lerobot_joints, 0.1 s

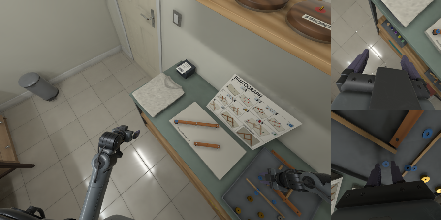R joints 56 79 -105 87 -42 -4 5, 303 -555 35, 0 0 -100, -100 -5 0, 30. L joints -27 -1 3 133 -3 -78 0, 369 260 163, 47 2 -88, 1 -100 -2, 94. Torso joints 572. Base. Camera 220 14 864, 42 10 -90, 23 -97 0
{"right_j1.pos": 56.5, "right_j2.pos": 78.7, "right_j3.pos": -105.1, "right_j4.pos": 87.5, "right_j5.pos": -41.8, "right_j6.pos": -4.1, "right_j7.pos": 5.1, "right_grip.pos": 31, "left_j1.pos": -26.7, "left_j2.pos": -1.3, "left_j3.pos": 3.1, "left_j4.pos": 132.7, "left_j5.pos": -3.3, "left_j6.pos": -77.8, "left_j7.pos": 0.1, "left_grip.pos": 100, "t1.pos": 572.5, "forward.pos": 0.0, "left.pos": 0.0, "turn_left.pos": 0.0}

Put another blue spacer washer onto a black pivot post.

{"right_j1.pos": 55.0, "right_j2.pos": 77.0, "right_j3.pos": -105.5, "right_j4.pos": 85.4, "right_j5.pos": -39.9, "right_j6.pos": -3.8, "right_j7.pos": 5.0, "right_grip.pos": 31, "left_j1.pos": -26.7, "left_j2.pos": -1.3, "left_j3.pos": 3.1, "left_j4.pos": 132.7, "left_j5.pos": -3.3, "left_j6.pos": -77.8, "left_j7.pos": 0.2, "left_grip.pos": 100, "t1.pos": 572.4, "forward.pos": -0.1, "left.pos": -0.1, "turn_left.pos": 0.0}
